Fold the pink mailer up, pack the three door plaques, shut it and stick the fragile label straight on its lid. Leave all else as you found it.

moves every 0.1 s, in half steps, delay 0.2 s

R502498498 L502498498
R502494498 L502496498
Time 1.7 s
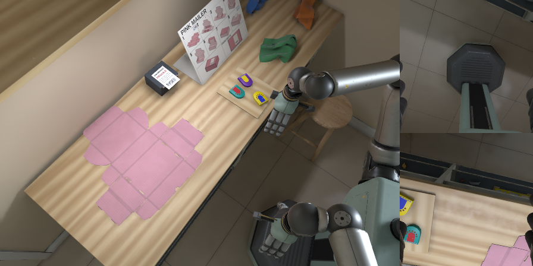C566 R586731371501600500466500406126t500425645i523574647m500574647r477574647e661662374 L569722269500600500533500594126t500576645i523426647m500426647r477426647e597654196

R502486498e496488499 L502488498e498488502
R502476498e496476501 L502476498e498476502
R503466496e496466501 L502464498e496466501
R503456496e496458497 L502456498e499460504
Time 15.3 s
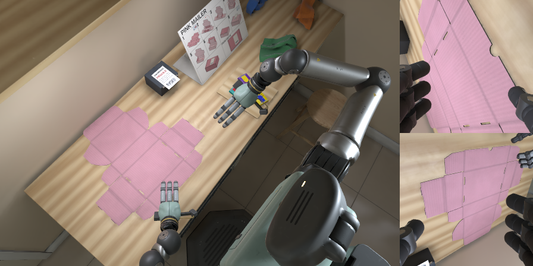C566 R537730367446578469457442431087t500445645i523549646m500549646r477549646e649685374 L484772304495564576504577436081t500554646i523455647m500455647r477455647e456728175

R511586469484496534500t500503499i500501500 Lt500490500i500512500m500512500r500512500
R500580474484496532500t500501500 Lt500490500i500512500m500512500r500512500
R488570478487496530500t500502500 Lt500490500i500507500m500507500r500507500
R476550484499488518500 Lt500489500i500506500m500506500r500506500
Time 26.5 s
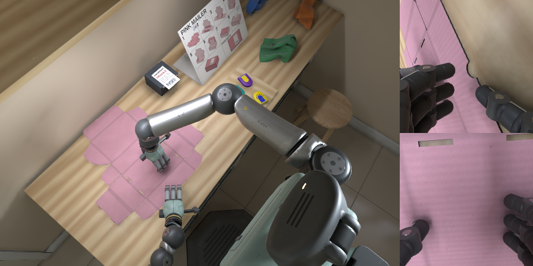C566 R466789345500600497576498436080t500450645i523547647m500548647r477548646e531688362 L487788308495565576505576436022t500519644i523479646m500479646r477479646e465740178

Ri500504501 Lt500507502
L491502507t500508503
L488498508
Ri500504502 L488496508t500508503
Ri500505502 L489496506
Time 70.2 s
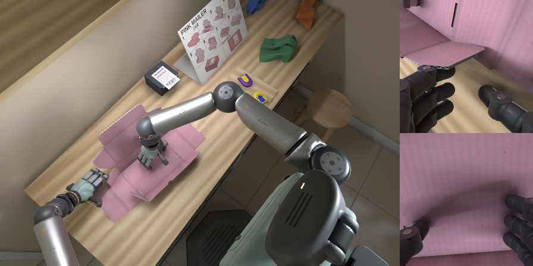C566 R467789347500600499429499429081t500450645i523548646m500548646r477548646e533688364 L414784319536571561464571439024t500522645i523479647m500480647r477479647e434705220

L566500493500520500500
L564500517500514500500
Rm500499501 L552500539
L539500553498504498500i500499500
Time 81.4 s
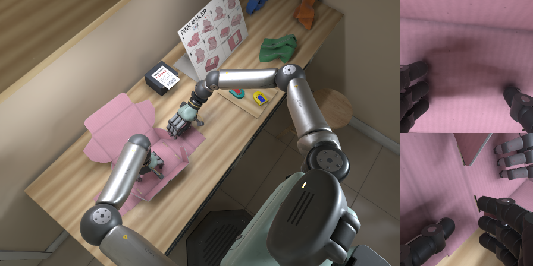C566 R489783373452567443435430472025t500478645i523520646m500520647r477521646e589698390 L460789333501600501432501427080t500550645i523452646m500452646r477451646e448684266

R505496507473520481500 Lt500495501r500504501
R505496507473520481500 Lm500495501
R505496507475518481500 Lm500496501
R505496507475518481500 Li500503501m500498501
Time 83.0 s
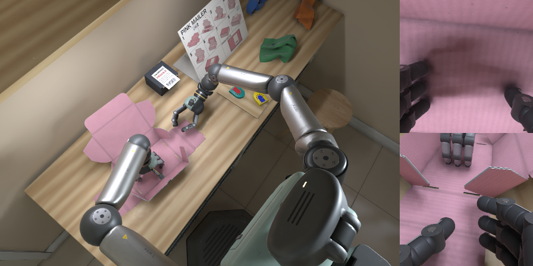C566 R493781381446544428418489556025t500478645i523520646m500520647r477520646e585709387 L460789333501600501432502427084t500551645i523453647m500449647r477452647e448684266

Lr500503500
Lt500491500m500503500
R498502500 Lr500502500
hold
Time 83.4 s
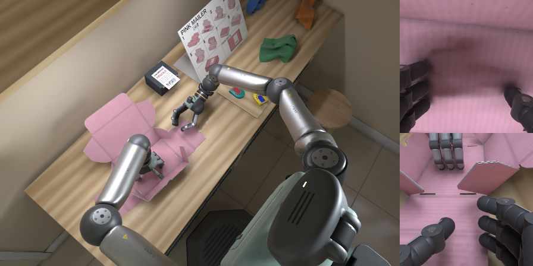C566 R492781382443540428422500562025t500478645i523520646m500520647r477520646e584712386 L460789333501600501432501427081t500551645i523452647m500452646r477452647e448684266

Lt500491501i500502501
Rt500499500 Lm500503500
Rt500489503i500511503m500510503r500510503
Rt500463502i500535503m500533502r500536503 Lt500491501r500503501
Rt500437492i500559495m500555496r500559495
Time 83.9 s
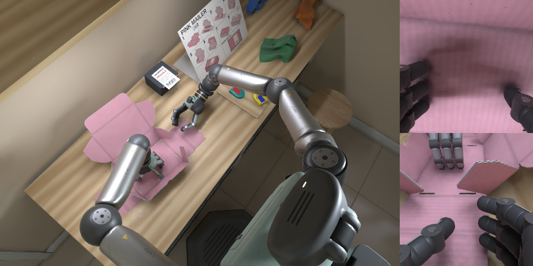C566 R492782382443540428422500562026t500478645i523521646m500521647r477521647e584712386 L460789333501600501432501427080t500550645i523452647m500452646r477452646e448684266

Rt500434480i500565482m500562485r500565482
Rt500450477i500547480m500549480r500541484 Lt500491501m500501501
Rt500472482i500526484m500529483r500526484
Rm500514490
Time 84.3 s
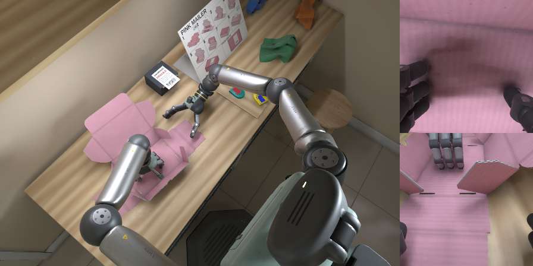C566 R492782382443540428422500562126t500417639i523585640m500582642r477585641e584712386 L460789333501600501432501427079t500550645i523452647m500453646r477452647e448684266

Rt500495495r500507494
Rt500494494 Lt500491500m500500501
Rt500507507i500496504m500499501r500496504 Li500502500r500504500
Rt500511511i500492507r500487510
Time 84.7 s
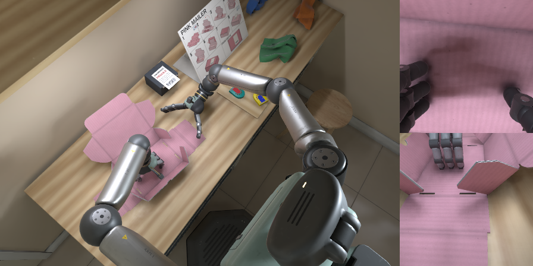C566 R492782382443540428422500562126t500401627i523602629m500602629r477602629e584712386 L460789333501600501432501427079t500550645i523452647m500453647r477452647e448684266

Rt500507507r500483512 Lm500499500
Rr500482511
Rr500481510
Rr500481509 Li500503501
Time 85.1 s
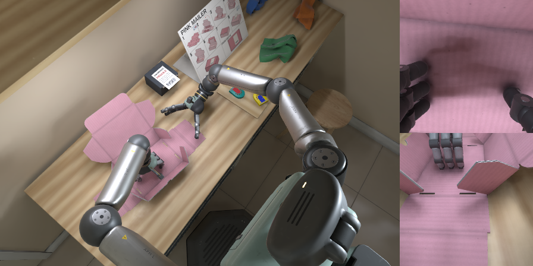C566 R492782382443540428422500562126t500407634i523595635m500601630r477588639e584712386 L460789332501600501432501427079t500550645i523451646m500453646r477452646e448684266

Rr500480507
Rr500480506 Lm500499501
Rr500480505
Rr500479503 Lt500491501m500498501
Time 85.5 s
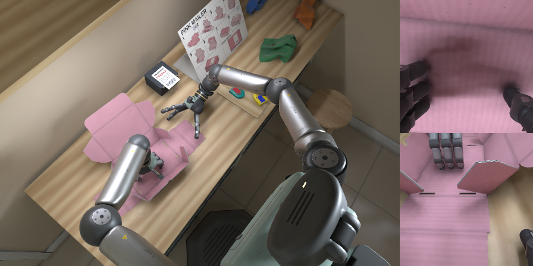C566 R492782382443540428422500562126t500407634i523594636m500601630r477565650e584712386 L460789332501600501432501427079t500550645i523451646m500453646r477452646e448684266

Rr500479502 Li500504501r500503501
Rr500479500
Rr500480499 Lt500492501
Rr500499498
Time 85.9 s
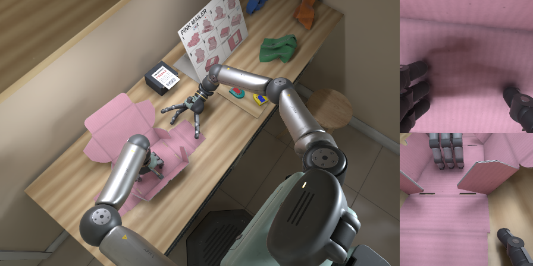C566 R492782382443540428422500562126t500407634i523594636m500601630r477540654e584712386 L460789332501600501432501427079t500549645i523451647m500453647r477452647e448684266

Rr500492498
Rr500482496 Li500504500m500497500
Rr500480496 Lt500492501
Rr500484495
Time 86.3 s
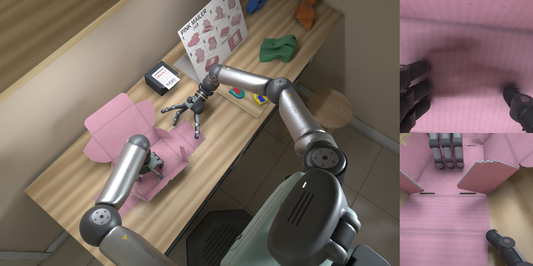C566 R492782382443540428422500562126t500407634i523594636m500601630r477527652e584712386 L460789332501600501432502427079t500550645i523452647m500453647r477453647e448684266

Rr500491496
Rr500494496 Li500504500
Rr500496497 Lt500493500m500496500r500502500
hold
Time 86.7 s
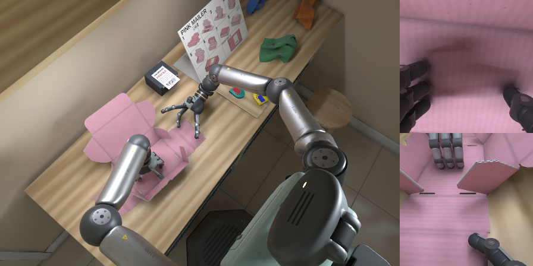C566 R492782382443540428422500562126t500407634i523594636m500601630r477507646e584712386 L460789332500600501432501427079t500550645i523452647m500453647r477453647e448684266

hold
R492500488497500495500 Lt500493501r500502501
R486500477493500491500 Li500504501m500496501
R483500471494498489500 Lr500501501
R483500471493498491500 Lt500494501m500495501
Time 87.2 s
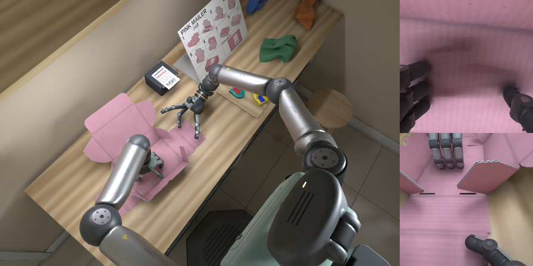C566 R492782381444540428422501562126t500407634i523594636m500601630r477504644e584712386 L460789332501600501432501427079t500550645i523452646m500453646r477452646e448684266

R471500467495496493500
R462502461497492495500
R457500456497490495500e449492489
R463500455499492496500e463496492
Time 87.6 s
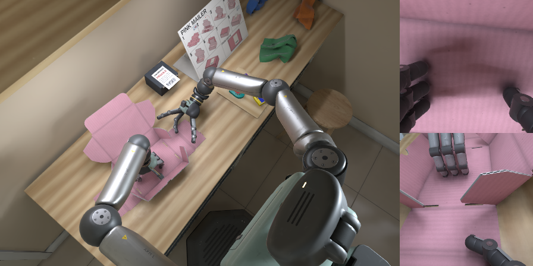C566 R488782374448541425421509560126t500407634i523594636m500601630r477504644e579713384 L460789332501600501432501427079t500549645i523452647m500453647r477452647e448684266

R492502454500496500500e511512498 Lm500495500
R518504452501498504500i500499501 Lt500495501
R529508462505500509500
R521512473510500514500i500497503 Lm500494500
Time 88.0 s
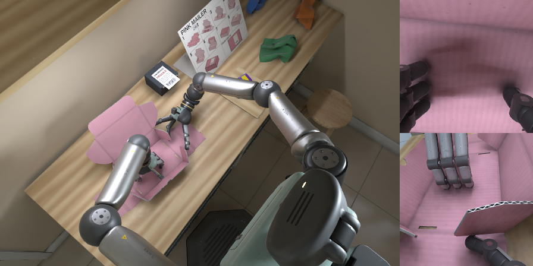C566 R482782365453541422418512556126t500407634i523594636m500601630r477504644e574714383 L460789332501600501432501427079t500549645i523452647m500453647r477452647e448684266

R510516479513502517500i500494504 Lm500495500
R499516484513508517500i500492505
R493512483508516512500i500496502 Lr500499500
R492506478502522502500i500495503r500503502 Lm500499500
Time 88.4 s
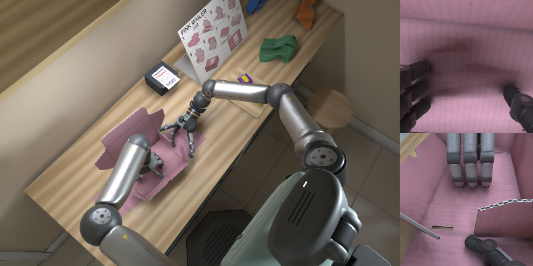C566 R486784359448541425418500557126t500407634i523597634m500601630r477504644e587718383 L460789333501600501432501427083t500550645i523453647m500450647r477453647e448684266

R490502478497522495500i500494503r500506505 Lm500501500
R491498480491518492500i500493504r500507505 Lt500495500
R493498485493510495500t500501500r500508505
R491498484 Lt500494500m500502500r500498500
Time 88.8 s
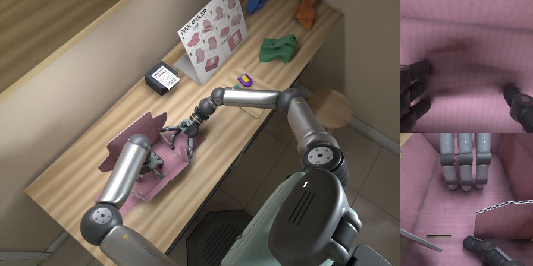C566 R485785356437542435427496568126t500406634i523593636m500601630r477502643e598723382 L460789333500600501432501427084t500550645i523453646m500449647r477453646e448684266

Rt500503502i500502500r500500499 Li500502500
Rt500507504i500498502r500499497 Li500502501m500503501r500497501
Rt500512507i500497503 Lt500494501i500502501
Rt500515509r500499499 Lm500505501r500497501
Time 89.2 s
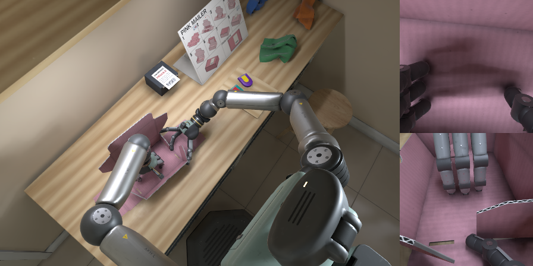C566 R485784355435541437430500572126t500406633i523594636m500601630r477505645e601725381 L460789333501600501432501427084t500551645i523453646m500449646r477453646e448684266

Rt500509506i500495504r500500501 Lt500494501i500502501
Rt500503503i500493504 Lm500506500
Rt500510506r500501501 Lm500507500r500496501
Rt500511504i500496502r500502501 Lt500493501i500501501
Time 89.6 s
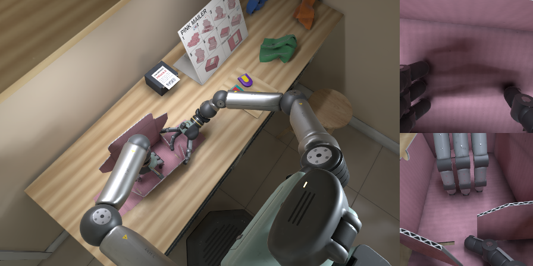C566 R485784354434541437430500572126t500415639i523595636m500601630r477504643e601725381 L460789333501600501432502427084t500550645i523453647m500449647r477453647e448684266

Rt500509503i500496502r500502502 Lm500505500
Rt500505501i500497502r500503503
Rt500504500i500498501 Lr500496500
R494500497500500500500t500506501i500499501r500502501
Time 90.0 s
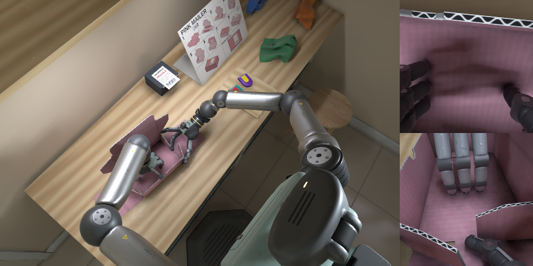C566 R485784354435541436430500572126t500421642i523592637m500601630r477504644e600725381 L460789332501600501432502427079t500550645i523452647m500453647r477453647e448684266

Rt500508502i500500501r500501499 Lm500501500r500496500
R494500499 Lm500500501
Rt500516504i500499501r500499499 Lm500499500
Rt500518505i500496502
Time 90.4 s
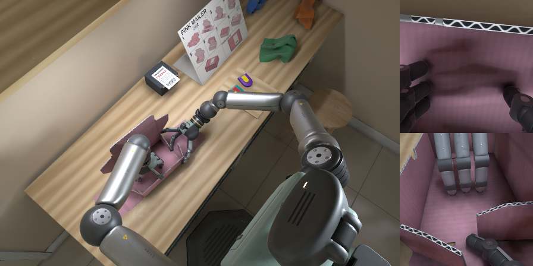C566 R484784354434541437430500572126t500423642i523594635m500601630r477505645e601725381 L460789332501600501432501427077t500550645i523452647m500455646r477452647e448684266

Rt500522506i500499501 Lr500496500
Rt500524506i500497501 Lt500495500m500498500
Rt500525506 Li500502500r500496500
R489498504498502498500i500496503 Lm500497500
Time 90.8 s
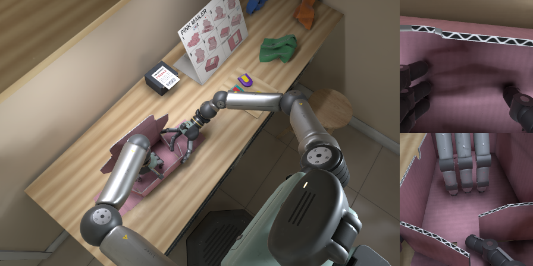C566 R485784354435541436430500571126t500429643i523597634m500601630r477505644e601725381 L460789332501600501432501427077t500549645i523452647m500454646r477452647e448684266

R487498504495502495500
R486496502495502495500 Lt500496501
R486498502495502495500 Lm500496501
R487504502
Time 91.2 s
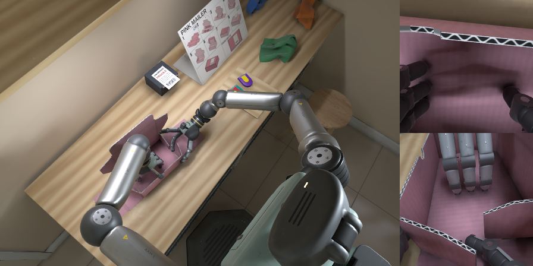C566 R485785354436541435430504571126t500435646i523599632m500601630r477505644e600725381 L460789333500600502432501426077t500549645i523451646m500454646r477452646e448684266

R487512502 Li500502501
R490514500t500499496 Lt500496501m500495501
Rt500493494
R492512501t500490493 Lt500496501i500502501m500494501r500501500
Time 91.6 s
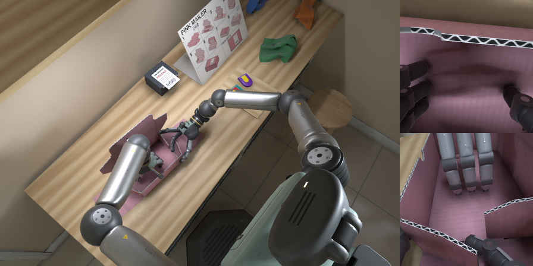C566 R485785354437540434429506571126t500435647i523599632m500601630r477504644e598725381 L459789333500600502433501426078t500550645i523452646m500454646r477450647e448684266

Rt500497496r500506504 Lr500503500
Rt500507501i500496503r500510506
Rt500520505i500496503r500513506 Lm500493500
L503522492t500497501
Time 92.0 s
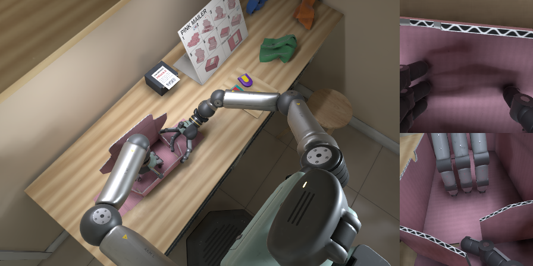C566 R484785354436541434430506571126t500426640i523597634m500601630r477500642e598725381 L459789333501600501433501426078t500549645i523452647m500454647r477450647e448684266

Rt500509506r500506503 L503488494
Rt500514507r500507504 L503454494m500494500
Rt500517508r500509505 L500450500t500499500i500501500m500501500
Rt500523507r500512506 Lt500502499i500499499m500504500
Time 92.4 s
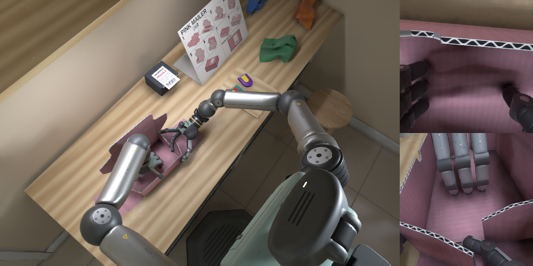C566 R484785354437540434430507571126t500432643i523597633m500601630r477502643e598725381 L460788332501600501432501427082t500548646i523453647m500449647r477451647e448683266

Rt500526504r500513505
Rt500515502r500512504 Li500498500m500503500
hold
Lt500501500
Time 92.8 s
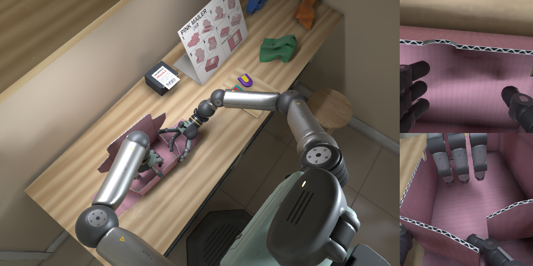C566 R484784354437540434430507571126t500438648i523600631m500601630r477507646e598725381 L460782332501600501431501427080t500548645i523453646m500450647r477451647e447680265

L499500496
L497500495
hold
L498500498
hold
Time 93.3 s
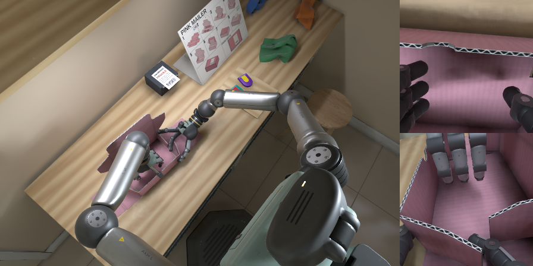C566 R484784354437540434430507571126t500439648i523601631m500601630r477508645e598725381 L460782332501600501431501427080t500549645i523452647m500452647r477451647e447680264

hold
L497454491507500493500t500497500i500503500m500503500r500503500e479472466
L493412483515500484500t500493500i500506500m500507500r500507500e462450428
L479406466522500479500t500490500i500509500m500510500r500510500
L472428451524502478500t500490500i500511500m500511500r500511500
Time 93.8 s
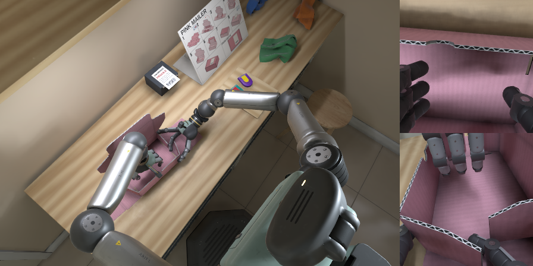C566 R484784354437540434430507571126t500439648i523600631m500601630r477508645e598725381 L460775332504600505432506427077t500548645i523453647m500453647r477453647e445678262

L460456436527502474500i500512500m500511500r500511500
L453484429527500472500t500492500i500512500m500512500r500512500
L450500424527500472500t500491500i500512500m500512500r500512500
L451508420527500472500t500489500i500512500m500512500r500512500
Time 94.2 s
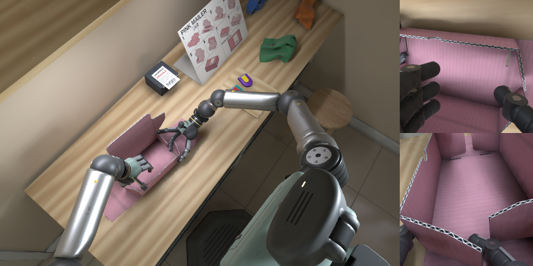C566 R484784354437540434430507571126t500439648i523601631m500601630r477508645e598725381 L453762320521595523434531431055t500539645i523466647m500466647r477466647e435673235

L453522421524500476500t500488500i500506500m500505500r500505500
L456538423522500479500t500495500i500505500m500505500r500505500e508534408
Re492498501 L461556430517500483500t500494500e510532433
L469560442512500488500t500497499i500502499
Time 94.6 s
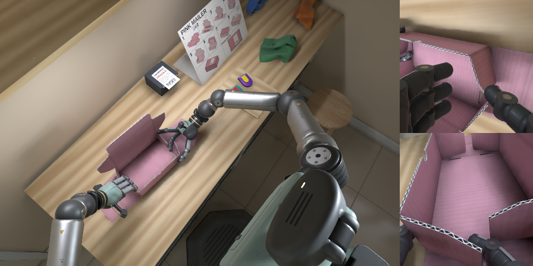C566 R484784354437540434430507571126t500439648i523601631m500601630r477508645e599725381 L443765304538583540442555440032t500527645i523477647m500477647r477477647e432681206

L484542465505500493500t500491498i500505499m500504499r500504499
Rt500495496r500494498 Lt500498500i500501500m500500499r500501500
Rt500489493r500491497 Li500499500m500499500r500499500
Rt500487492r500489496 L504500501500500500500
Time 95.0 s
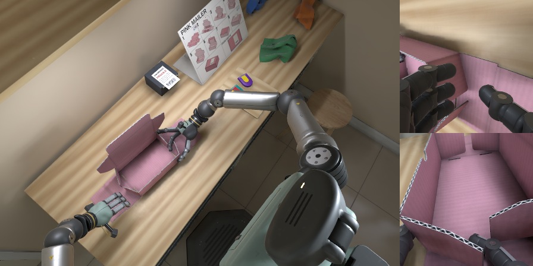C566 R483784354437540434430507571126t500439648i523601631m500601630r477508645e598725381 L437774294544577547447564445023t500521644i523481646m500481646r477481646e434687195

Rt500491494r500489496 Lr500499500
Rt500498496 L502498498
Rt500509502r500495498
Rt500500502i500501500r500502500
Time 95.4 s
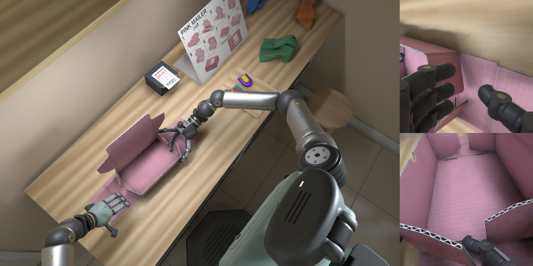C566 R483785354436540435431506572126t500426640i523597633m500601630r477499643e598725381 L437775294544577546447564445025t500522645i523480646m500480646r477480647e434687195

Rt500501506r500509503
Rt500507507r500513503
R504510499t500510507r500515505
Rt500511506r500518507
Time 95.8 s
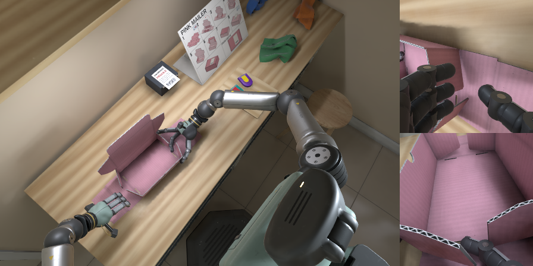C566 R483785354436540434430506571126t500426642i523599632m500601630r477500642e598725381 L437774294544577547447564445025t500522645i523479646m500480646r477480647e434687195

Rt500503502
Rt500491496
hold
Rt500477487r500502502
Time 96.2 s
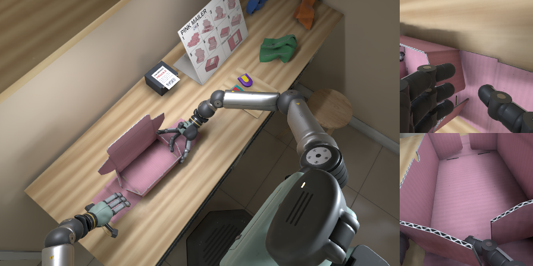C566 R484785353437540434430507571126t500431647i523601631m500601630r477503642e598725381 L437774294544577546447564445025t500522645i523479646m500480646r477480647e434687195

Rt500476484r500503504
Rt500480486
Rt500495497r500507505
Rt500505504r500512506
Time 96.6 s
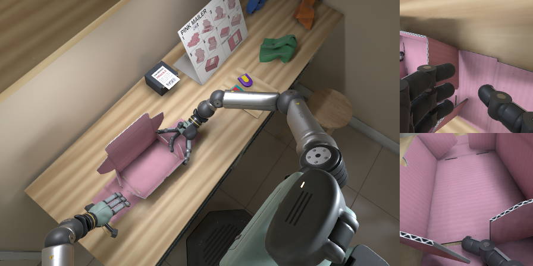C566 R483785354436540434430507571126t500409634i523600631m500601630r477500642e598725381 L437774294544577546447564445025t500522645i523479646m500480646r477480647e434687195

Rt500509507r500517507
hold
hold
hold
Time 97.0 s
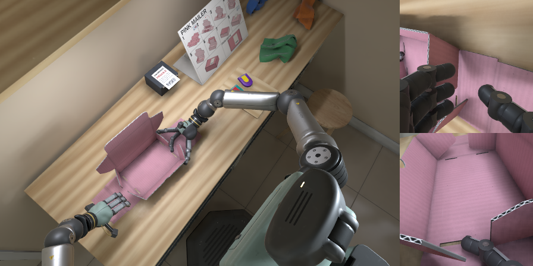C566 R483785354437540434430507571126t500410636i523600631m500601630r477500643e598725381 L437774294544577546447564445025t500522645i523479646m500480646r477480647e434687195

hold
Rr500505502
Rr500508503
Rr500511503
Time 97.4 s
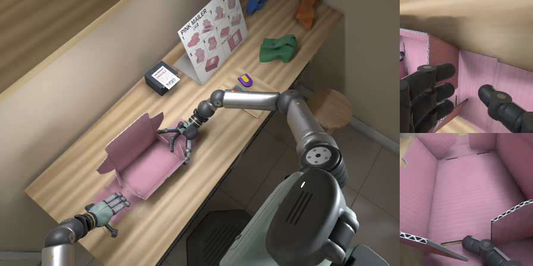C566 R484785354437540434430507571126t500412637i523600631m500601630r477501643e598725381 L437774294544577546447564445025t500522645i523479646m500480646r477480647e434687195

Rr500515505
Rr500518506
Rt500497499r500518507
Rt500499500
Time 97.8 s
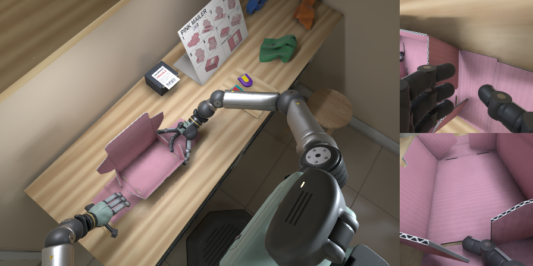C566 R483785354436540434430507571126t500413637i523601631m500601630r477501642e598725381 L437774294544577546447564445025t500522645i523479646m500480646r477480647e434687195

hold
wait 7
Rr500504504
Rt500511507r500505504
Rt500512506
